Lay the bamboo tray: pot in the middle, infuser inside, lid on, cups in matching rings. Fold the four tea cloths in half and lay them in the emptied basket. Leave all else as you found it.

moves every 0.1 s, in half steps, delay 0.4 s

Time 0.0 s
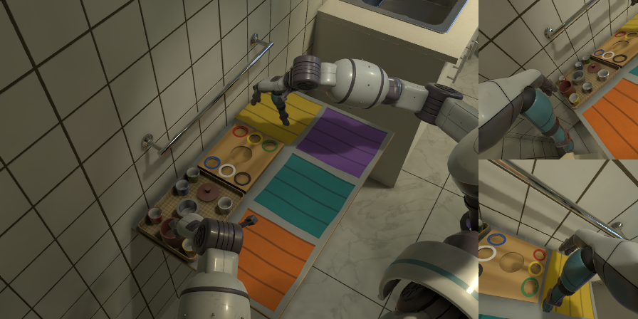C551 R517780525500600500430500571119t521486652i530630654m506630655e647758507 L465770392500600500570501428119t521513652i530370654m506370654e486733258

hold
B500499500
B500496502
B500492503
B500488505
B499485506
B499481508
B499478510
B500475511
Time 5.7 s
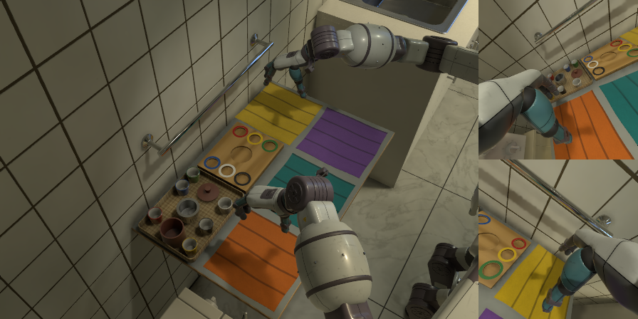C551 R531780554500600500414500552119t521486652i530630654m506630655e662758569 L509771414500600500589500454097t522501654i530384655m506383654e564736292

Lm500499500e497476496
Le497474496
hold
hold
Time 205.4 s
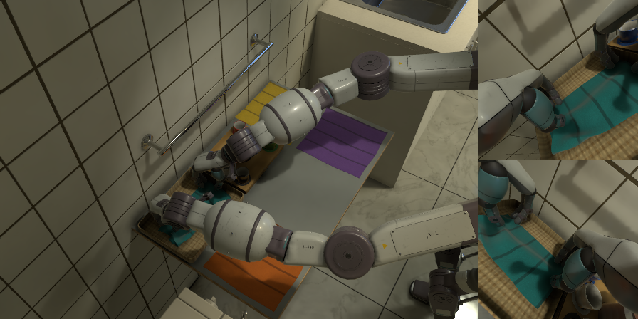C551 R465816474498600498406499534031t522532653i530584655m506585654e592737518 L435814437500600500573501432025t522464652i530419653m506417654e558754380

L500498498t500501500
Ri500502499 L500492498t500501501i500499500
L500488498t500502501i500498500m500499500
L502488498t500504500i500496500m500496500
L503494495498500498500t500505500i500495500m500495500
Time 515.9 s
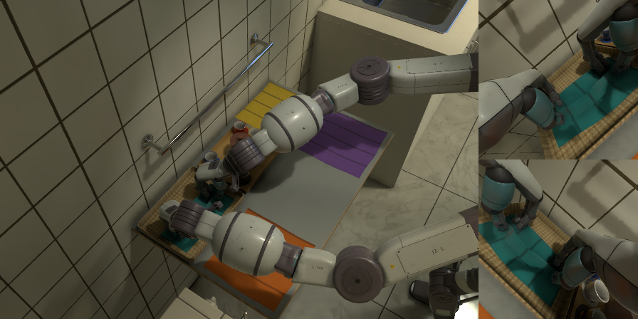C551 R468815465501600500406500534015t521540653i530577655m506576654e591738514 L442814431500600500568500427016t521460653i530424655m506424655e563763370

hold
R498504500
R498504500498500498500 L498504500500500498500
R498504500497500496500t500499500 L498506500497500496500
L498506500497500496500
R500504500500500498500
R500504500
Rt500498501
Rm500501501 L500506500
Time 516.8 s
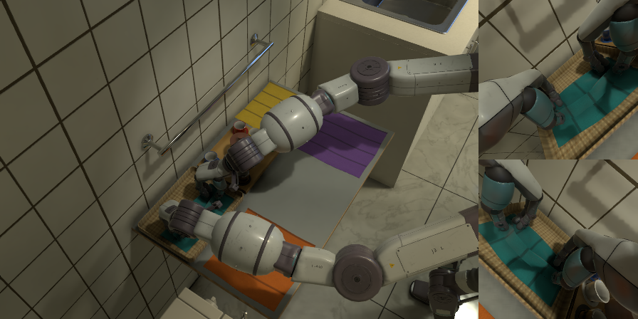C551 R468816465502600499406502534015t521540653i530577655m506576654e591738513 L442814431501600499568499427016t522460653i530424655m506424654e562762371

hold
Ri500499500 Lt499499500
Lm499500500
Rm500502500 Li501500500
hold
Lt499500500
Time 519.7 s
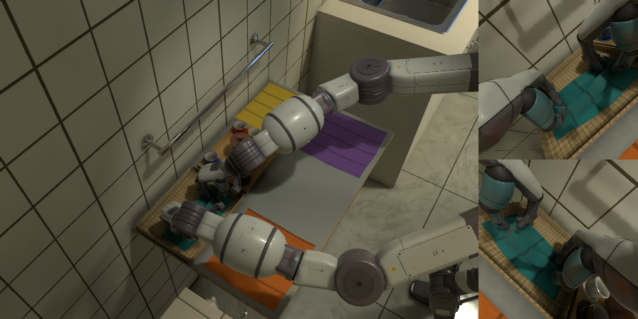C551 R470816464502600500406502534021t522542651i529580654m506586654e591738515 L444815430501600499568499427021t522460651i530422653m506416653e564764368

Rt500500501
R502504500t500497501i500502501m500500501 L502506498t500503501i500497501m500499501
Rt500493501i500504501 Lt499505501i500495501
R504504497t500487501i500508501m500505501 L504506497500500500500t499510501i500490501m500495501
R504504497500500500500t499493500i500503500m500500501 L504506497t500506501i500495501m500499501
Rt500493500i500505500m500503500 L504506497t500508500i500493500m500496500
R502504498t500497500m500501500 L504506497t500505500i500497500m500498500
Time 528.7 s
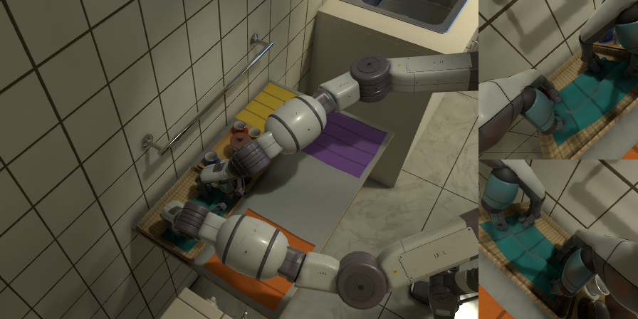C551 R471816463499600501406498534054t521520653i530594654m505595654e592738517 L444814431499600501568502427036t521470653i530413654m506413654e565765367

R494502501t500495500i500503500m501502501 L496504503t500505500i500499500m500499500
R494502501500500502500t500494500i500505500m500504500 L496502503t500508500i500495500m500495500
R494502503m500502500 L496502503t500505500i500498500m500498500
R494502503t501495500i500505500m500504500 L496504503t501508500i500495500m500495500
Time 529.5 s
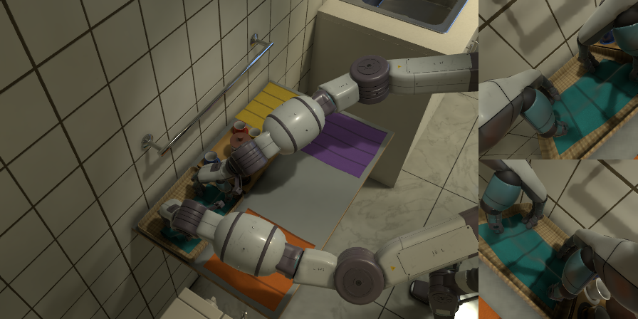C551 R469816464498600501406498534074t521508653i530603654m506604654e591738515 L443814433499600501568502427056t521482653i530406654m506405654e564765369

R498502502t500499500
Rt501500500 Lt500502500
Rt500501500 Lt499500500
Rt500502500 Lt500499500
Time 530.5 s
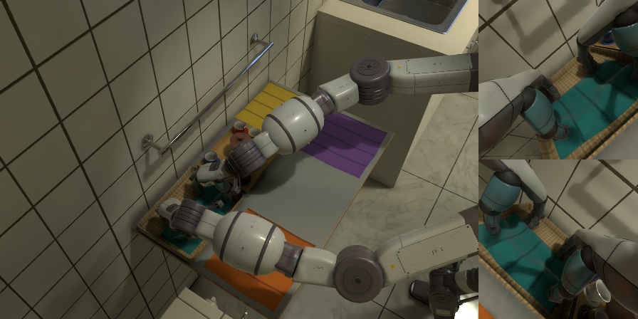C551 R468816464498600501406498534082t522505653i530608655m506608654e591738514 L442814433498600502568503427069t522489653i530399654m506399654e563764370

Lm500504500
Lt500495500i500504500m500504500
Rt500502500 Lt500495500i500504500m500504500
hold
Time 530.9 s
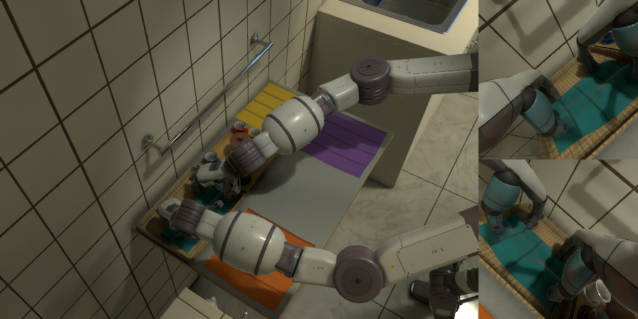C551 R468816464498600501406498534080t522507653i530608655m506608654e591738514 L442814433498600502568503427055t522479653i530405654m506403654e563764370

Lt500496500i500503500m500504500
Li500503500
Lm500503500
Lm500502500
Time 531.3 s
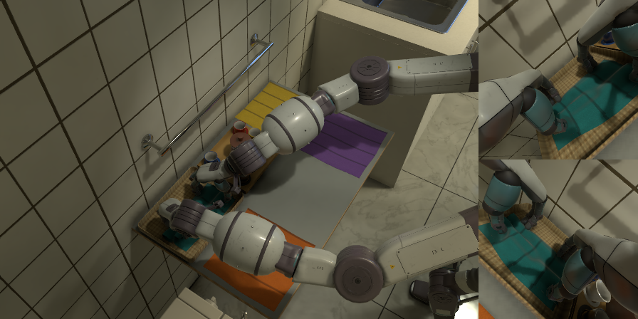C551 R468816464498600501406498534079t521508653i530608655m506608654e591738514 L442814433498600502568503427045t522475653i530410654m506408654e563764370

Rt500501500 Li500501500m500502500
R500500500t500500501i500501500m500501500 L498502502m500501500
R500490500 L498492502t500503500i500496500m500496500
R500476498t500499500 L500478500t500510500i500488500m500489500
R504460497 L503458495t500513500i500485500m500486500
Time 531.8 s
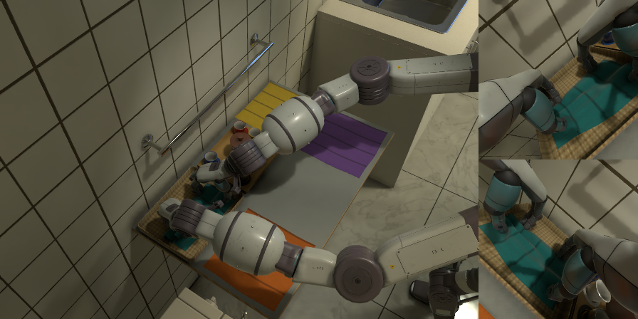C551 R468816464498600501406498534079t521509653i530608655m506608654e591738514 L442814433498600502568503427040t521473653i530413654m506412654e563764370

R511452492 L510448488500500500500t500511500m500489500
R522456487500502500500t500499500 L521454477
R528466482 L526468472500498498500
R519484489500502498500 L517486479
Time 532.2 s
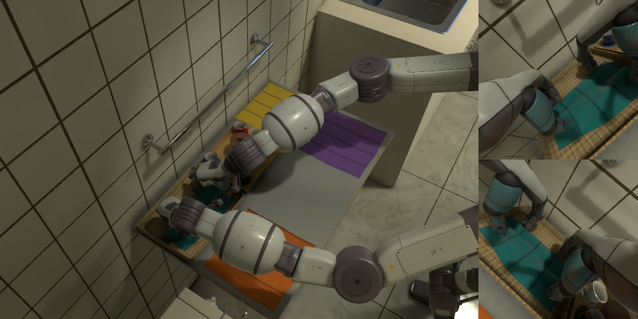C551 R468812464498600501406498534080t521508654i530609655m506609654e591737515 L442811433498600502568503427052t521478653i530406655m506406654e563764370

R505498495 L505496493
hold
hold
hold
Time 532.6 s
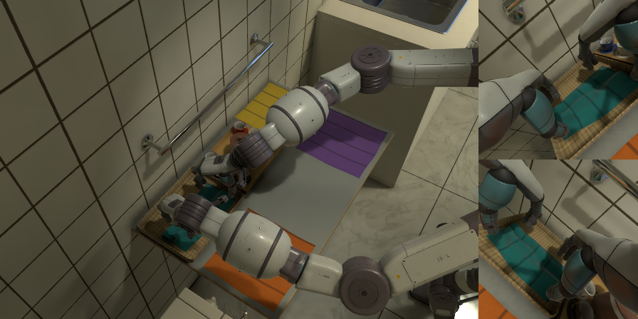C551 R472804461497600501406497535081t521507653i530609655m506609654e591732520 L446802428498600501569502428068t521486653i530398654m506398654e565763362

hold
R502498498
L500500498
hold
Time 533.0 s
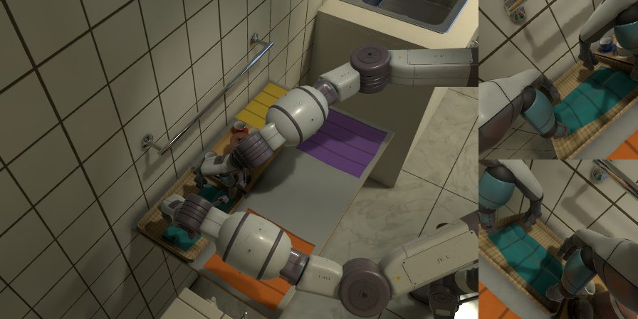C551 R472804461498600501407498536081t521507653i530609655m506609654e591732520 L446802428499600502569502428068t521486653i530398654m506398654e565763361

hold
hold
R519492489498502498500 L518492483
R537484478497502496500t500501500i500498500m500498500 L535484464t500499500i500501500m500501500
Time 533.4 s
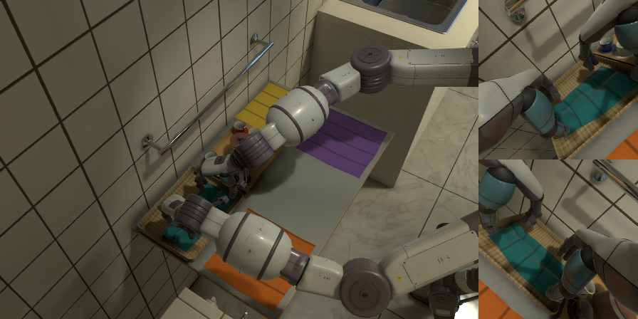C551 R473804461498600501407498536081t521507653i530609655m506609654e591732520 L447802428499600502569502428068t521486653i530398654m506398654e565763361

R546482471500502498500t500502500m500499500 L546484455500498500500
R548486467500502498500t500506500i500496500m500498500 L548490456t500497500i500502500
R550494466500502498500t500502500m500498500 L548496458i500501500
R549500464t500504500i500496500m500495500 L549500460t500494500i500503500m500501500
R551502462t500501500i500499500m500499500 L549502460500500498500t500498500i500503500m500503500e533502438
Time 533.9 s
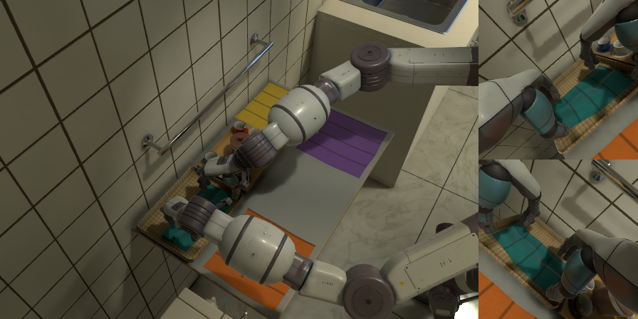C551 R476803459499600500407499536081t521507653i530608655m506608654e591731522 L450800425498600501569502428068t521486653i530398654m506398654e568764355

R551500462500502498500t500505500i500496500m500499500 L549500460500498498500t500498500i500502500m500501500e533498438
R551498464t500501500i500497500m500498500 L551500460t500495500i500504500m500503500
R551500464t500504500i500495500m500495500 L551502460t500498500i500503500
R551500464t500504500i500496500m500495500e502508500 L549500460t500501500i500501500m500501500
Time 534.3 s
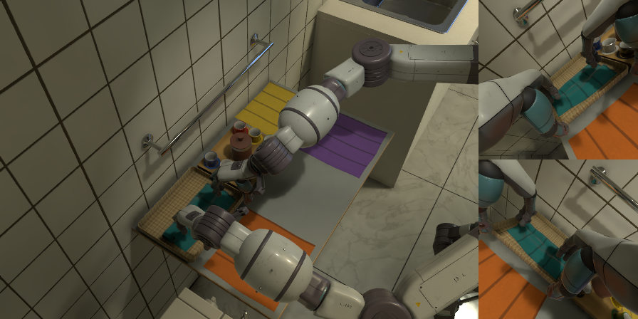C551 R486801453499600500407500538074t521511653i530605655m506606654e592730525 L459799417498600501570503428064t521484653i530399654m506399654e575767342

R551502464i500495500m500495500 L549502460t500497500i500503500m500502500
R551506464t500504500m500495500 L549508460499498496500t500499500i500501500m500501500
R551512462t500504500i500496500m500495500 L551514462t500498500i500503500m500505500
R549518464t500504500i500497500m500495500 L549516462t500497500i500503500m500502500
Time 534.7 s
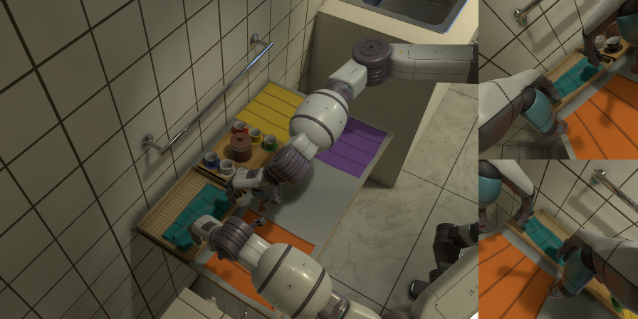C551 R497801445500600500408500538068t521514653i530601655m506604654e593730527 L470799408498600501570502429057t522479653i530403655m506401654e583767329

R548522467t500499500i500499500m499500500 L545522465t500499500i500501500m500501500
R539532474t500503500i500497500m500499500 L538532470m499500500
R527540480t500501500i500499500m500499500 L529540479m500501500
R514540488t500502500i500499500m500499500 L515540490
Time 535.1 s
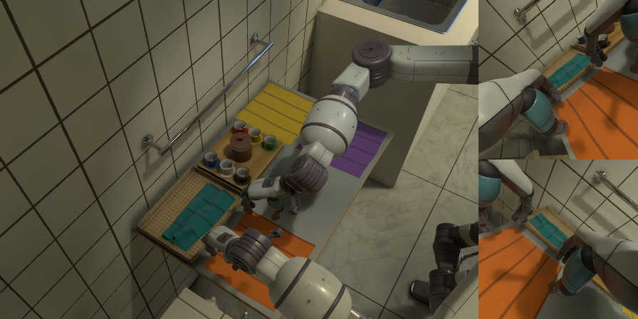C551 R510802436500600499408500538056t521519653i530595655m506596654e593732526 L482800399499600500571501430053t522478653i530406655m506404654e592765317

R505534495t500507499i500496499m500497499 L503534495
R502526500t500501500i500501500m500499500 L500526498
R500516500 L500516502
R500506500 L500506502
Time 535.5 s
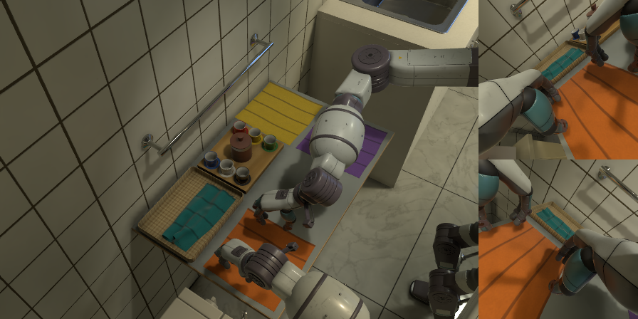C551 R518808430500600500408500538051t522521653i530592655m506594654e593736524 L491807393499600501571501430050t522477653i530407655m505405654e601764309

Rm500501500
R500500500500502500500
hold
hold
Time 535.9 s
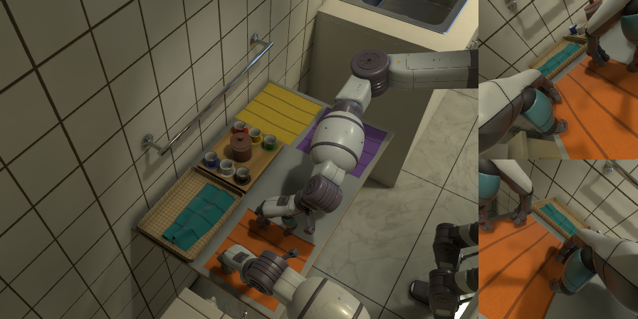C551 R519814430500600500408501538048t521524653i530592654m506592654e593739523 L491812393499600501571501429050t522477653i530407655m506406654e602765309

hold
hold
R498500502
hold
hold
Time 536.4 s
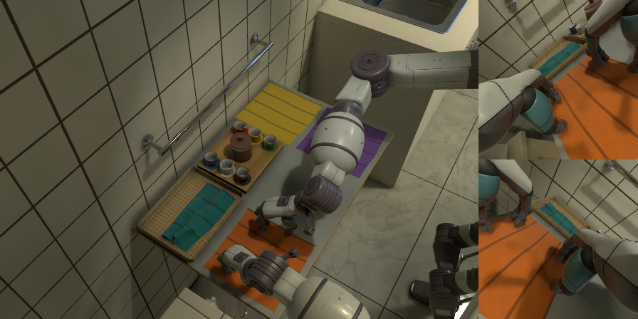C551 R519814430500600500408501539050t521523653i530593655m506593654e593739523 L491813393499600501571501429050t522477653i530407655m506406654e602766309

hold
R500504500 L500506500
R500512500 L500512500
R500518500 L500518500
R500520500 L500518500
R500518500 L502516500
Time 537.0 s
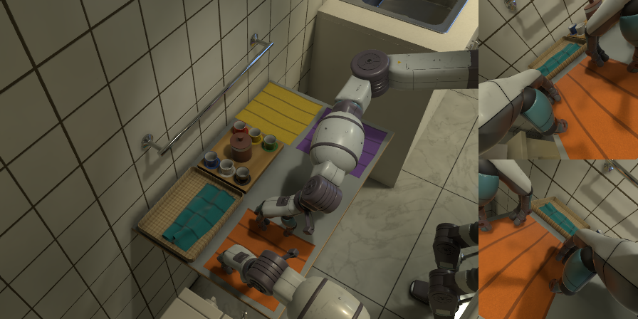C551 R519814430500600500408501539050t521523653i530593655m506593654e593739523 L491813393499600501571501429050t522477653i530407655m506406654e602766309

R502514500 L502514498
R502512500 L500512498t500501500
R500510500 Lm500501500
Ri500499500 L498510500
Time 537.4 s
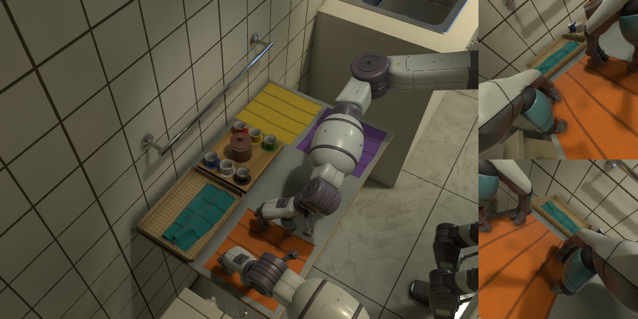C551 R519817430500600500408500539050t521523653i530593654m506593654e594740523 L491815393499600501571501430050t522477653i530407655m506406654e602767309

hold
Rm500499501 Lt501502500
R500508500 L500508498
hold
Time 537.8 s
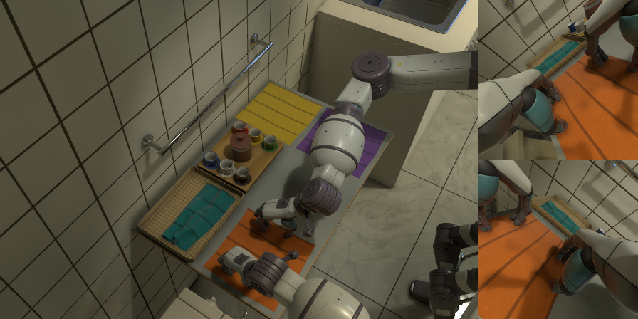C551 R519817430500600499408500539050t521523653i530594654m506594654e594741522 L492816393499600500571501430049t521476653i530407655m506406654e602767309

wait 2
Lm500500501
hold
Lt501502501
hold
L500510498500500500500
Lm499500500
Rt500501500m500499500 L500510498t500499500m500501500
Rt500506499i500497499m500498499 Lt500495499i500503500m500503499
Rt500510498i500494499m500496499 L500508498t501491499i500505499m500504499
Rt501512498i500493499m500495499 Lt501490498i500506499
Rt501509499 L498508500t501488498i500506499m500504499
Rt500506500i500496500m500494500 Lt501488498
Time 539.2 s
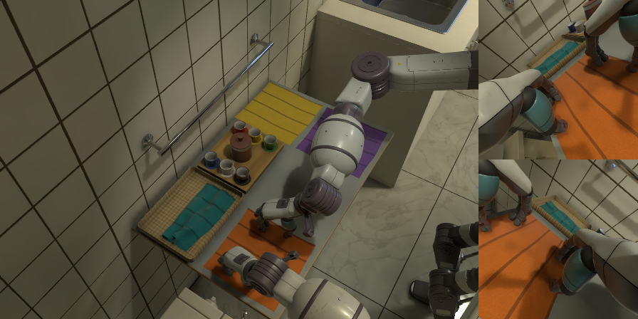C551 R519817430500600500408500539050t521523653i530593654m506593655e594740522 L492815393499600500571501429049t521477653i530407655m506407655e602767309

R502508500t500504500i500496500 Li500504500m500503500
Rt500504500i500496500m500493500 L500508500t500492499i500504500m500503500
Rt500504499i500496499m500492499 L500508500i500504500m500503500
Rt500504499i500496499 Lt500495500i500504500m500503500
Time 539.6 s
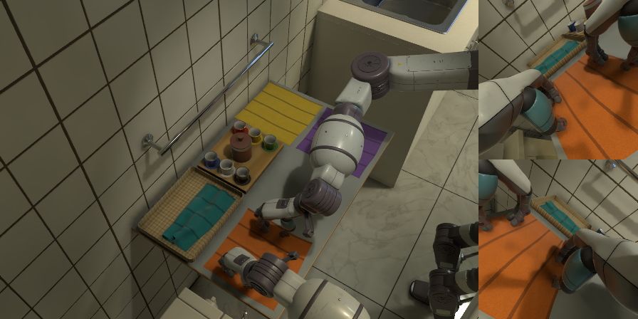C551 R519817430500600500408500539034t522534652i530586653m506592654e594741522 L492816392499600500571501430037t522471652i530414654m506412654e602767309

R504510497t500504499i500496500m500493499 Li500505500m500503500
L502510498t500496499i500505499m500503500
Rm500494500 Lt500496499i500506499m500504500
Rt500502500i500496500m500496500 L502510498t500496500i500507499
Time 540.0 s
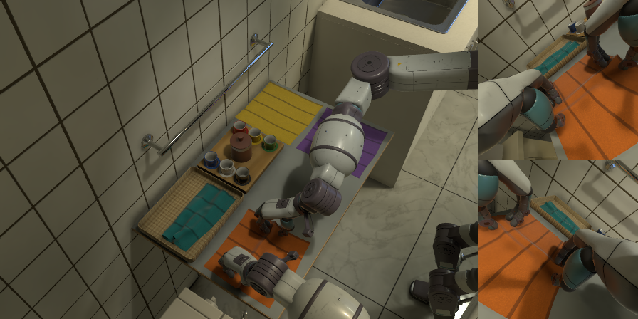C551 R519817430500600500408500539026t522539651i530582653m506588654e594740523 L491816393499600501571502430026t522462651i529416654m506415653e602767309

Rt500503500i500495499m500497500 Lt500497500
R502508500m500497500 Lt500497500i500507499m500502500
Rt500503500i500494499m500497500 Lt500497499i500507498m500503499
Ri500494499 Li500507498
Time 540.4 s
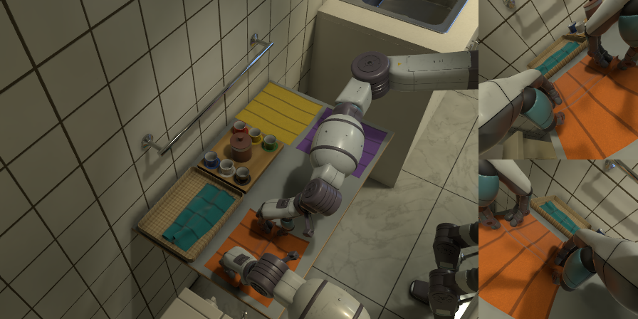C551 R519817430499600500408500539019t523542651i530581654m506582654e594741523 L491816393498600501571502430019t522458651i529418654m506419654e603767309

Rt500503500i500493499m500498500 Li500507499m500502500
R504510497m500498500
Rt499501500
Rt499499500i500496499 Lt499500501m500501500
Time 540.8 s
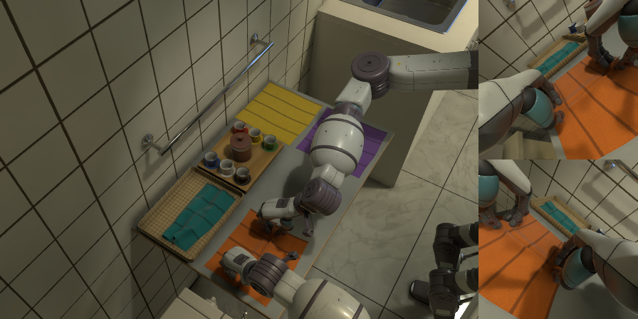C551 R519817430499600500408500539014t523545651i530580654m506579654e594741523 L491816393498600502571502430013t523455651i529420654m506422653e603767309

Rt499497501i500497500 Lt499501501i500504499
Rt500497501 Lt499502501m500500501
Rt500495501i500499500m500502500 Lt499506502i500501500m500498501
R504510497t500491501i500502500m500505501 Lt499510502i500498500m500495501
Rt499490501i500504500m500506501 L503512495t499512501i501496500m500493500
Rt499494501i500503500m500504501 Lt500508501i501498500m500497500
R502510498t500492501i500506500m500506500 L501510496t500512501i501495500m500495500
R502510498t500492501m500505500 L502508498i500496501m500498501
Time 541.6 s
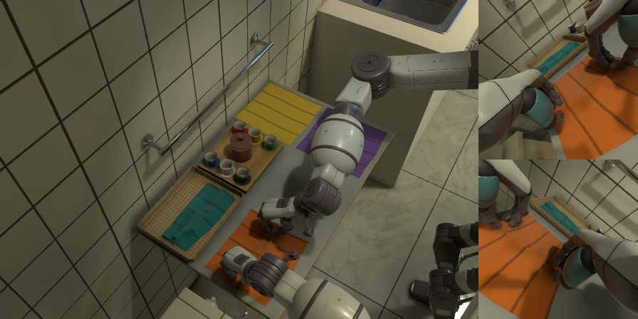C551 R519817430499600500408500539014t522543652i530579654m506577654e594741523 L491816393498600502571502430013t522456651i529421654m506423654e603767309

Rt500488501i500508501m500508500 L502508498t500514501i500492501m500495500
Rm500504501 Lt500511502i500494501m500497500
R502508498t500484501i499510501m500507500 Lt500513501i500490501m500493500
Rt500487501m500505500 L500508498t500509501i500493501m500497500
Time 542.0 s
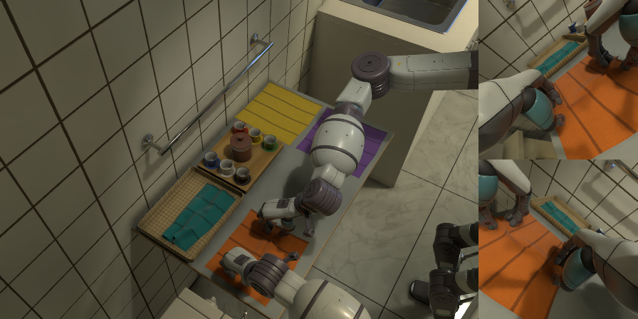C551 R519817430500600500408500539024t521537652i530582654m506582654e594741523 L492816393499600501571502430025t522463652i530418654m506417654e603767309

R500510500t500486501i500512501m500507501 Lt500512500i500491500m500495500
R502510500m500503501 L502506498t500507500i500493500m500498500
Rt500488501i500512501m500504501 Lt500509500i500490500m500496500
Rt500489500i500511500m500504500 Lt500505500
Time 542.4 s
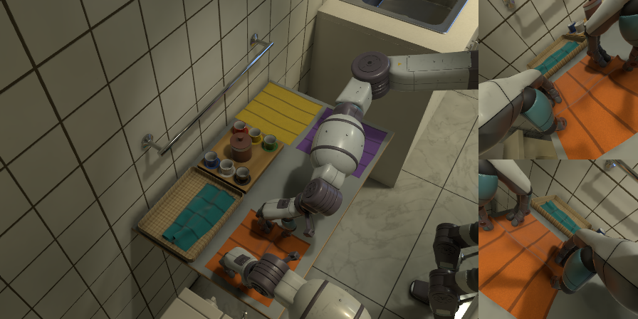C551 R519817430500600500408500539037t521529653i530586654m506588654e594741523 L492815392499600501571501430040t521472653i530412655m506412654e603767309

Rt500488500i500510500m500506500 Lt500507500i500492500m500495500
L500506498t500506500m500495500
Ri501504500m500505500 Lm500496500
Rt500495500m500502500 Lt500502500i500498500m500499500
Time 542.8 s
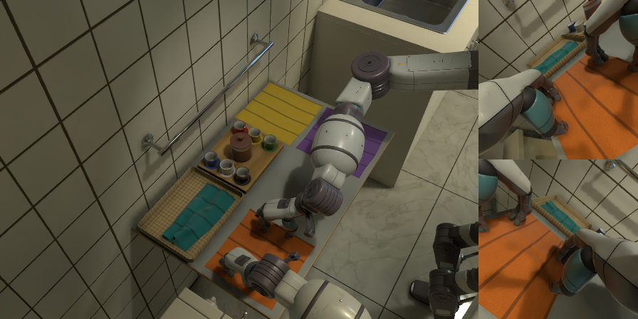C551 R520817430500600499408500539052t521521653i529594655m506593655e594741523 L492816392499600501571501429053t521481653i530406655m506408654e603766309

R502508500t500509500i500497500m500498500 Lt500494500i500503500m500502500
R500506500t500514499i500494500m500496500 Lt500489500i500507500m500504500
Rt500517499i500491500m500495500 Lt500486499i500509500m500505500
hold
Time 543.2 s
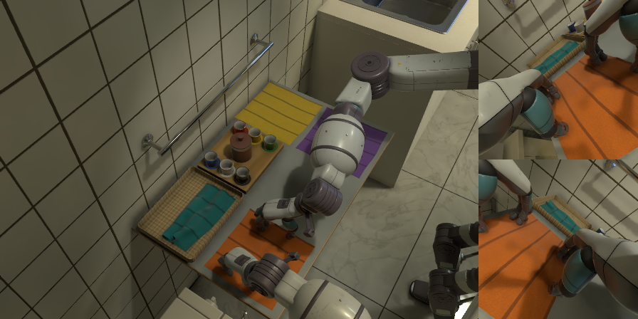C551 R520817430500600499408500539061t521517653i529600655m506597654e594741523 L492816392499600501571501429061t522483653i530399655m506405654e603766309

Rt500506499m500497500 Li500505500m500504500
Rt500501500m500497500 Lt500498500m500503500
Rt500499500i500494499 Lm500503500
Rt500498500 L502506498500500500500t500501500
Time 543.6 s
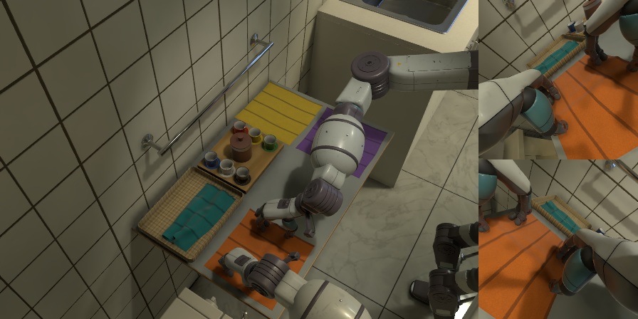C551 R520817430500600500408500539054t522523653i530599655m506596654e594740523 L492816392499600501571501429054t522479653i530402655m506406654e603766308

R504506497500500500500t500497501i500496500 Lm500502500
R504506497500500502500i500497500 L502506498500500500500t500502500m500501500
R504506497t500494501i500500501m500502500 L502506498t500505501i500501500m500497501
R504506497t500492501i501500500 L503506495t500506501i500502500m500496501
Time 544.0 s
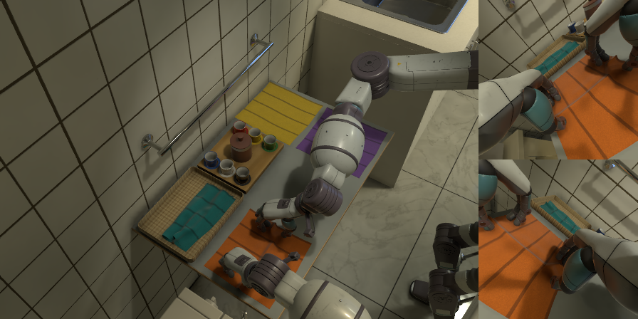C551 R519817430500600500408500539042t522531652i530597655m506591654e594740523 L492816392499600501571502429041t522469652i530405655m506411654e603766308

R506506497t500487501i500504500m500507501 L503506495t500511501i500498500m500491500
R506506497t500491501i500499500m500501501 L503506495t500508501i500502500m500496500
R506506497t499487501i500502500m500503500 L503506495t499512501i500498500m500494500
R506504497i499500500m500501500 L505506495t499509501i500501500m500499500
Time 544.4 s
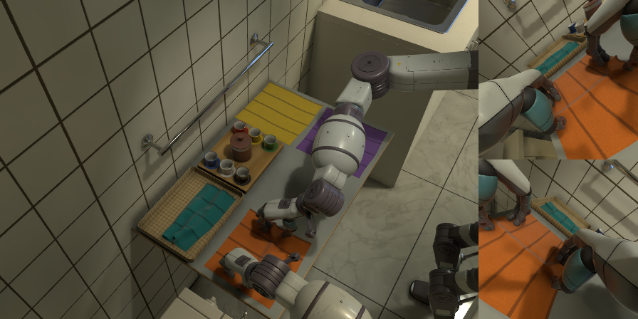C551 R520817430498600500408499539040t522532652i530593654m506591654e594741523 L492816392498600502571502430040t522469652i530406655m506412654e604766308

R508506497t499485501i500504500m500505500 L505506493t499513501i500496500m500496500
R506506497t499483500i500507500m500507500 Lt500517501i500493500m500494500
R504504497t499482500i500507500m500507500 Lt500519500i500492500m500493500
R504504497502498500500t499484499i500505500 Lt500518499m500494500
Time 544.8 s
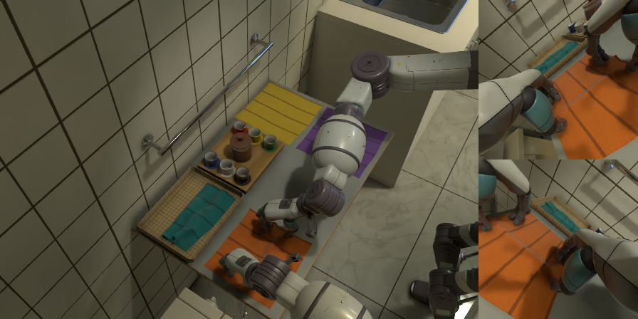C551 R520817430499600500408499539049t522526653i530595655m506595655e594741523 L493816392498600501571502430048t522474653i530406655m506406655e604766307

R502504498 Lt499514499m500497500
R502504498
Rt499498500i500499500m500499500 Lt498510499
Rt499507501i500496500m500498500 Lt498498500i500502500m500501500
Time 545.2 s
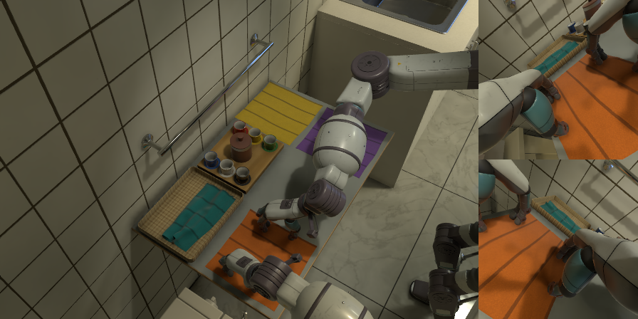C551 R521817429499600500408499539068t522513653i530601655m506601654e594741523 L493815391499600501571502430066t522485654i530399655m506399655e604766307

Rt500513500i500493499m500497499 Lt499491500i500505500m500503500
Rt500514500i500493500m500496500 Lt499486500i500507500m500504500
Ri500494500m500496500 Lt499486500i500507500
Rt500510499i500494500m500495500 Lt499487499i500507499m500505499
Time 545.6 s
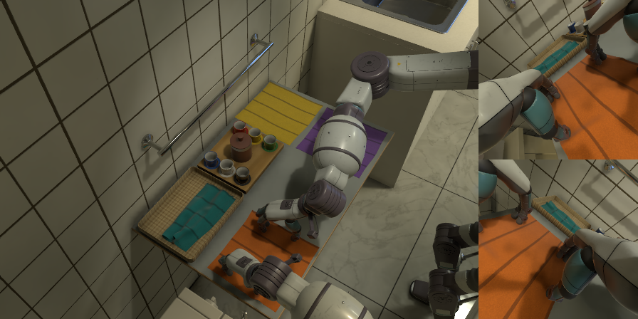C551 R521817429499600500408499539075t522507653i530603655m506603654e594740523 L493816391499600501571502430074t523492653i530397655m506398654e604766307

Rt500510499i500494499m500494499 Lt500488499i500507499m500506499
Rt499496500i500507500m500504500 Lm500506500
Rt499490501i500512501m500508501 Lt500492499i500504499m500505500
Rt499487500 Lt500492499i500504499m500505500
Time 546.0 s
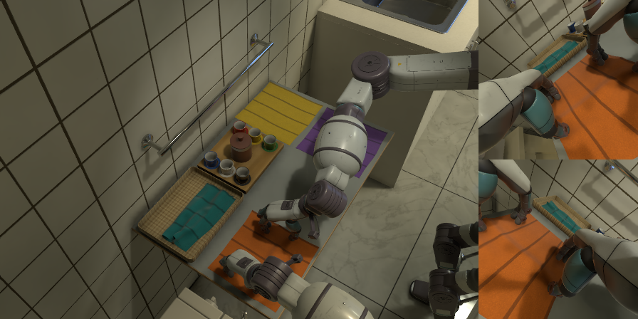C551 R522817429499600500408499539059t522517653i530595654m506598654e594740523 L494815390499600501571502430062t523484653i530403655m506401654e605766307

Rt499488500i500505500 Lt500492500i500504500m500504500
Rt499490500 L500504500t500493500m500504500
Rt499494500i500499500 Lt500493499i500503500m500503500
R500500500500500500500t499493500i500502500m500504500 L500500500t500498499i500498500m500499500
